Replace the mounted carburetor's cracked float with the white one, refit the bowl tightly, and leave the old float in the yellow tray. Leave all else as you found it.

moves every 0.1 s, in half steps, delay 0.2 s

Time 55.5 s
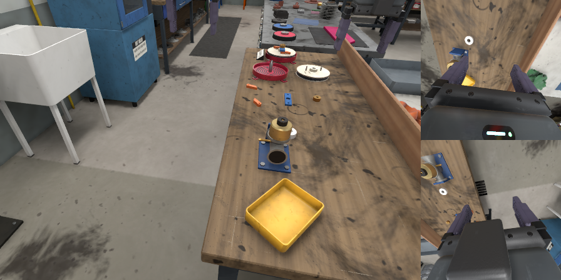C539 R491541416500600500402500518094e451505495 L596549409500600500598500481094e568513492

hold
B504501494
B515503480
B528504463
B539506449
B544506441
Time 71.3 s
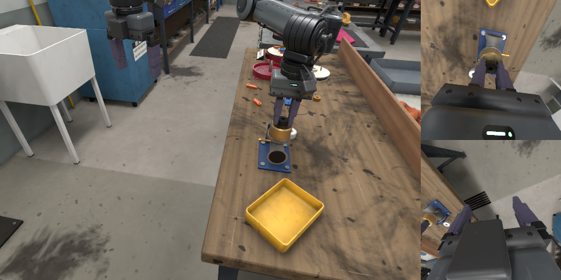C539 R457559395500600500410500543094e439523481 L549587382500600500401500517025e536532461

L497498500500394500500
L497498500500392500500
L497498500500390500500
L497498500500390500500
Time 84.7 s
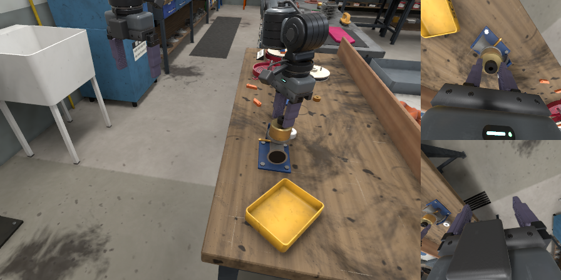C539 R457559395500600500410500543094e439523481 L549586382500600500484500599037e554533470

L499498499499606501500
L500500500500608500500
L500500500500608500500
L500500500500608500500
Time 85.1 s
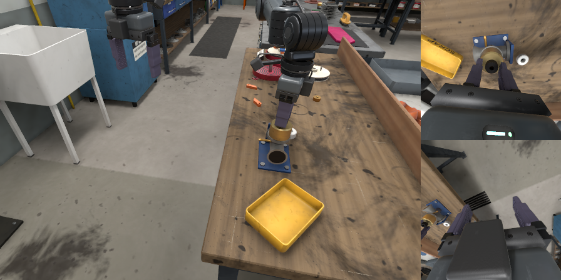C539 R457559395500600500410500543094e439523481 L549586382500600500562500578037e550533472

L500500500500606500500
L500500500500608500500
L500500500501608501500
L500500500500608500500e475498491
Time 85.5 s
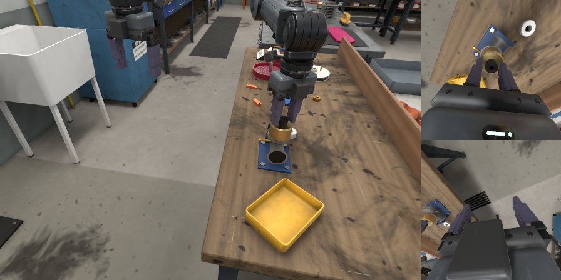C539 R457559395500600500410500543094e439523481 L549586382500600500598500517037e548533473

L500500500500608500500
L500500500500608500500
L500500500500608500500
L500500500500608500500
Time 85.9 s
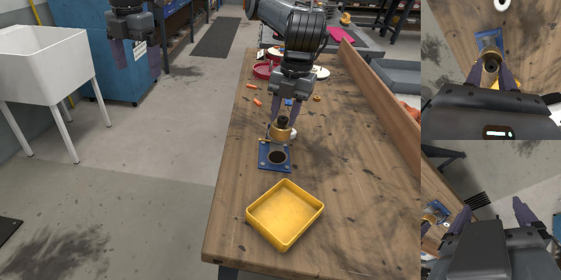C539 R457559395500600500410500543094e439523481 L549586382500600500579500438037e543533471

L500500500500608500500
L500500500500606500500
L500500500500608500500
L500500500500608500500
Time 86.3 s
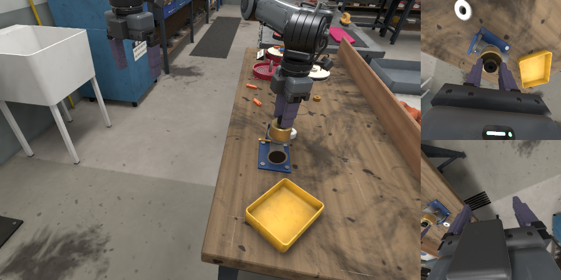C539 R457559395500600500410500543094e439523481 L549586382500600500507500400037e539533467

L500500500501608501500
L500500500500608500500e485498481
L499500499500608500500e499500496
L501500501501608499500e503500503
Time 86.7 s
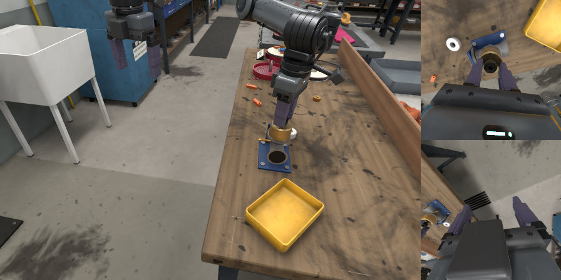C539 R457559395500600500410500543094e439523481 L549586382499600500424499435037e535532461

L501500501500608500500e499500499
L500500500500596500500e499500499
L499500499500558500500
hold
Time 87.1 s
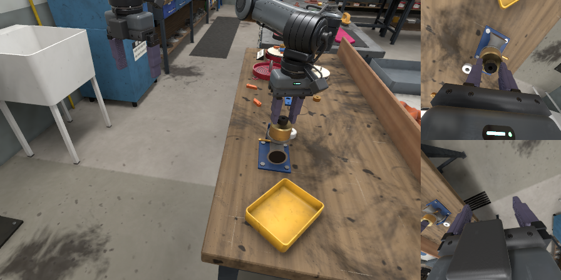C539 R457559395500600500410500543094e439523481 L549586382500600500400500501037e535532461

hold
L500500500500500500463
hold
hold
hold
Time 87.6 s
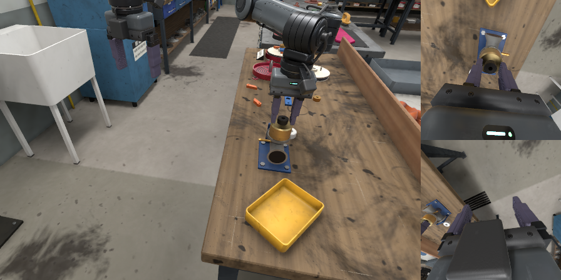C539 R457559395500600500410500543094e439523481 L549586382500600500402500518037e535532461

L500500500500498500500
L500500500500470500500
L500500500500428500500
L500498500500402500500
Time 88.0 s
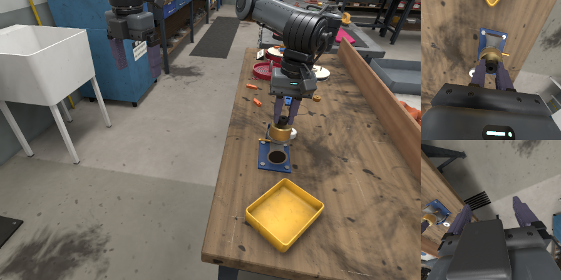C539 R457559395500600500410500543094e439523481 L549586382500600501401500514025e535532462

L497498500500394500500
L497498500500392500500
L497498500500394500500
L497498500500394500500
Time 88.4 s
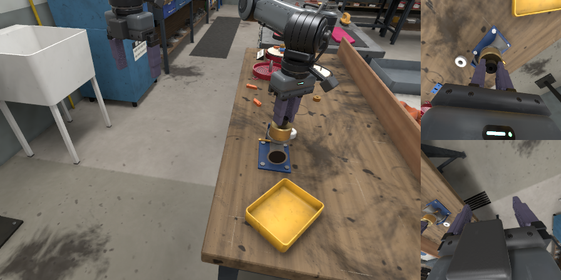C539 R458559395500600500410500543094e439523481 L550586382500600501412500452025e538533465

L497498500500394500500
L496498498500392500500
L496498498500392500500
L496498498500394500500
